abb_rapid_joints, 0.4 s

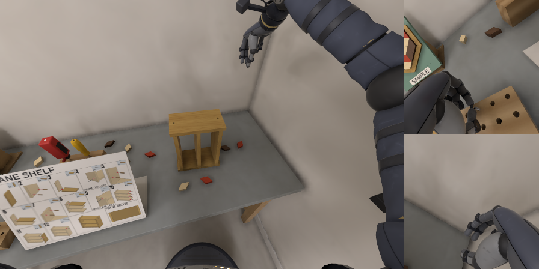R joints 104 28 -78 64 77 -79 26, 700 -168 462, 0 0 -100, 98 18 0, 21, tips 16 29 124, 24 65 125, 6 65 125, -10 40 66, -22 39 59. L joints 141 119 -139 51 103 -47 -51, 241 799 53, 0 1 -100, -94 -34 0, 0, tips 17 -35 106, 19 -55 108, 6 -43 72, -10 -41 65, -21 -40 58. Torso joints 781. Base. Head 0 47. Camera 130 0 672, 68 0 -73, 0 -100 0
T_ROB_R: MoveAbsJ [104.3,27.7,-78.2,63.5,77.0,-78.7,26.1], vmax, fine, tool0;
T_ROB_R: g_MoveTo 20.8;
T_ROB_R: Set_thumb [15.5,29.2,124.1];
T_ROB_R: Set_index [24.3,65.2,125.0];
T_ROB_R: Set_middle [6.4,64.7,125.0];
T_ROB_R: Set_ring [-9.9,40.2,65.9];
T_ROB_R: Set_little [-21.8,39.1,59.2];
T_ROB_L: MoveAbsJ [140.6,119.2,-139.0,51.0,102.5,-46.8,-51.0], vmax, fine, tool0;
T_ROB_L: g_MoveTo 0.0;
T_ROB_L: Set_thumb [17.2,-34.7,105.9];
T_ROB_L: Set_index [18.8,-54.6,107.5];
T_ROB_L: Set_middle [6.1,-43.4,72.3];
T_ROB_L: Set_ring [-9.7,-40.7,64.6];
T_ROB_L: Set_little [-20.9,-39.6,58.4];
Set_torso [781.0];
Set_base [0.0,0.0,0.0];
Set_head [0.0,47.0];

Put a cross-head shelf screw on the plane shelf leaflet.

T_ROB_R: MoveAbsJ [104.3,27.9,-78.2,63.7,77.0,-78.7,26.1], vmax, fine, tool0;
T_ROB_R: g_MoveTo 20.3;
T_ROB_R: Set_thumb [16.1,29.7,124.2];
T_ROB_R: Set_index [24.3,65.3,125.0];
T_ROB_R: Set_middle [6.4,64.7,125.5];
T_ROB_R: Set_ring [-10.0,40.2,66.0];
T_ROB_R: Set_little [-21.4,39.8,58.3];
T_ROB_L: MoveAbsJ [137.7,119.0,-136.5,53.0,102.3,-47.1,-49.3], vmax, fine, tool0;
T_ROB_L: Set_thumb [17.2,-35.2,105.6];
T_ROB_L: Set_index [18.8,-54.4,107.8];
T_ROB_L: Set_middle [6.0,-43.4,72.1];
T_ROB_L: Set_ring [-9.8,-40.9,64.4];
T_ROB_L: Set_little [-20.6,-39.5,58.4];
